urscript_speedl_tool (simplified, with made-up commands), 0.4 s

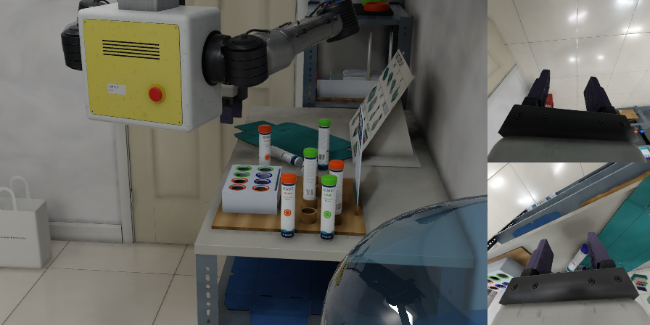R -40 548 1936, 0 100 1, 36 0 93, 60. L -183 525 2273, -2 100 -5, -36 -5 -93, 59. Base. Camera 1528, 0 34 94, 100 0 0

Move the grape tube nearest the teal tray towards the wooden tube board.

right: speedl(in_tool([0.000, 0.000, 0.000, 0.00, 0.00, 0.00]), a=5)
right: rq_move(92)
left: speedl(in_tool([0.000, 0.000, 0.000, 0.00, 0.00, 0.00]), a=5)
left: rq_move(94)
set_base([0.113, 0.034, -0.602])
